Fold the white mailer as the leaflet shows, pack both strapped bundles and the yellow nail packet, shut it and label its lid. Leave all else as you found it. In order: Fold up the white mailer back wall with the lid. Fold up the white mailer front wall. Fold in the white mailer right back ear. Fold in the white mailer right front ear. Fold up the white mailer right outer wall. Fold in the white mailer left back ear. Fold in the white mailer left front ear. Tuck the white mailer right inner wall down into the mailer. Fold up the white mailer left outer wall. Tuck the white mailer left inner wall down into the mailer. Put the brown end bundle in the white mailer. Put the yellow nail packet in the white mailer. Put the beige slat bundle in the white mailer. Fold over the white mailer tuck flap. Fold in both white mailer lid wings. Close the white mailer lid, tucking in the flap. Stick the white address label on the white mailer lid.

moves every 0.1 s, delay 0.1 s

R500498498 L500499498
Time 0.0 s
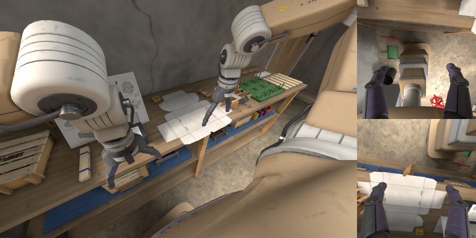C544 R544590341500600500419500441126t500426646i500574647e589496317 L473592285500600500581500559126t500575646i500426647e432514253 E464544

B500498500
B500492499
R500499499 B500483497
B500473495
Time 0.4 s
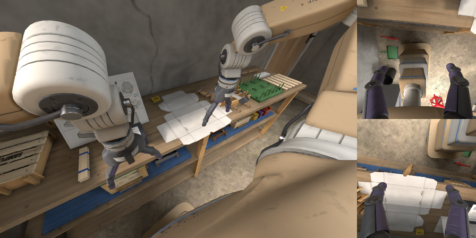C544 R545589341500600500419500441126t500426646i500574647e589496317 L473592285500600500581500559126t500575646i500426647e432514253 E464544

B500465494
B500458493
B500451491
B500444490
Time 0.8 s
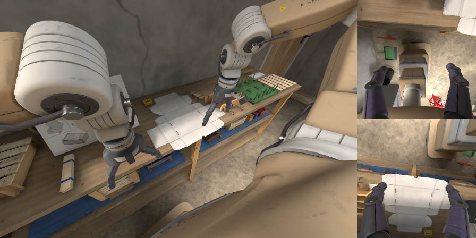C544 R545590342500600500419500441126t500426646i500574647e587497316 L473592285500600500581500559126t500575646i500426647e430514251 E464544

B500440489
B500437489
B500434489
B500432489
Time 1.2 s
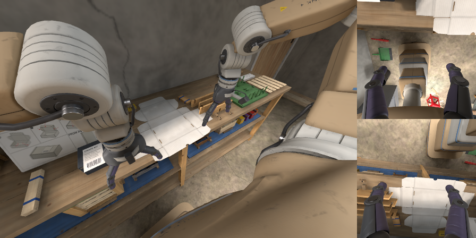C544 R545590341500600500419500441126t500426646i500574647e586497316 L473592285500600500581500559126t500575646i500426647e429514251 E464544

B500433488
B500434488
B500436489
B500439490
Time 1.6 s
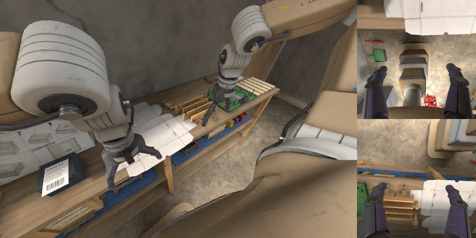C544 R544590341500600500419500441126t500426646i500574647e589496317 L473592285500600500581500559126t500575646i500426647e431514253 E464544

B500445490
B500450491
B500458492
B500465494
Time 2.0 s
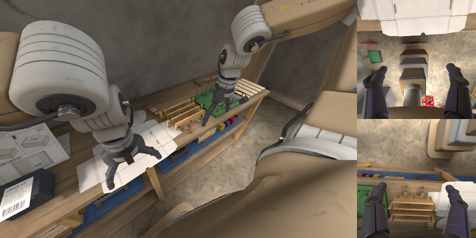C544 R544590341500600500419500441126t500426646i500574647e586496316 L472592285500600500581500559126t500575646i500426647e429514251 E464544

B500472495
B500481497
B500491499
hold
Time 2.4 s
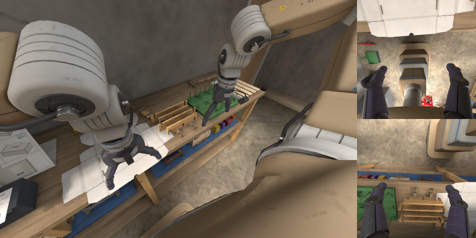C544 R544590341500600500419500441126t500426646i500574647e587496316 L472592285500600500581500559126t500575646i500426647e430514252 E464544

hold
hold
hold
hold
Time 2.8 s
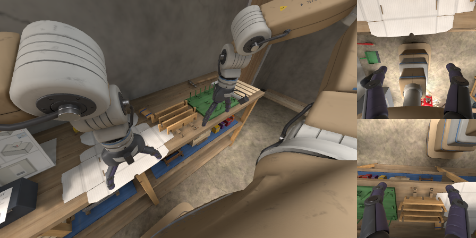C544 R544590341500600500419500441126t500426646i500574647e589496317 L473592285500600500581500559126t500575646i500426647e432514253 E464544

hold
hold
hold
E512503
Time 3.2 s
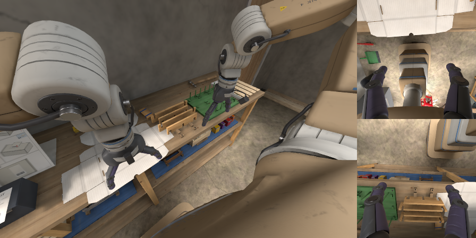C544 R544590341500600500419500441126t500426646i500574647e589496317 L473592285500600500581500559126t500575646i500426647e432514253 E464544

E538508
E572515
E601521
E614524
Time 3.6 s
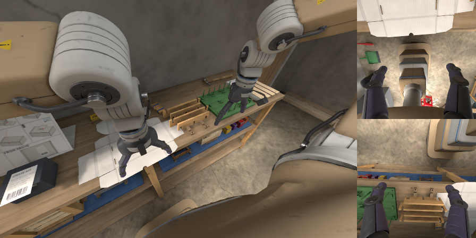C546 R562589333500600500410500456126t500426646i500574647e603496302 L483591290500600500590500544126t500575646i500426647e437513265 E474546

E607523
E580518
hold
hold
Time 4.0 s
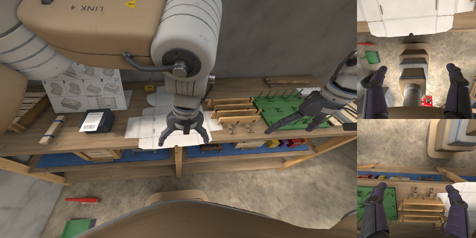C551 R601587300500600500400500497126t500426646i500574647e625494255 L511589294500600500600500503126t500575646i500426647e458511290 E499552

hold
hold
hold
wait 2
R499495503504500503500t500512500i500488500 L497501502499496498500t500488500i500512500e494501503
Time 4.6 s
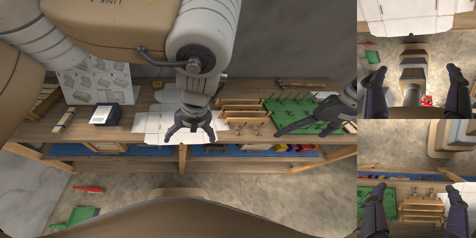C552 R603587297500600500400500500126t500426646i500574647e625493252 L512589294500600500600500500126t500575646i500426647e460511291 E500552

R499492508509500507500 L495504506498490494500e483500507
R499486515517500514500t500511499i500489499 L492509512497481489500t500489500i500511500e467502512
R499482520522500519500t500507499i500490499 L490512516495475486500t500493499i500510499e457504514
R499483519521500517500t500506500i500489500 L491511514495477487500t500494500i500511500
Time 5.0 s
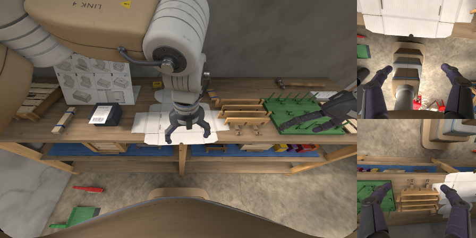C552 R603583303485598517401485499106t500439646i500561647e632499244 L510592297510599498598490519106t500562646i500439647e453511294 E500552

R499487514516500512500t500506500i500488500e523548480 L493507511496483490500t500495500i500511500
R499490511513500510500t500506500i500488500e518550488 L493506509497486492500t500494500i500512500
R496490512512499510500t500507500i500488500e511536490 L493506509498486492500t500493500i500512500
R496490513513499510500t500507500i500488500e501501478 L494507509498485491500t500492500i500512500
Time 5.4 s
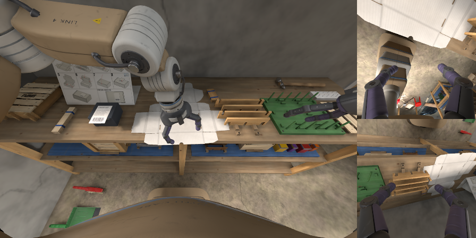C552 R602578311466585539406466492081t500448646i500545647e644523232 L508596303527596497586478546082t500553646i500455647e436518299 E500552

R499486517518500514500t500508500i500488500e496487467 L492509512496480489500t500492500i500512500
R502483522523501519500t500508500i500488500e497496467 L489512517495474486500t500492500i500512500
R504482530525503520500t500508500i500488500 L488513521494470484500t500492500i500512500
R506483536524505520500t500508500i500488500 L487514525493467483500t500492500i500512500
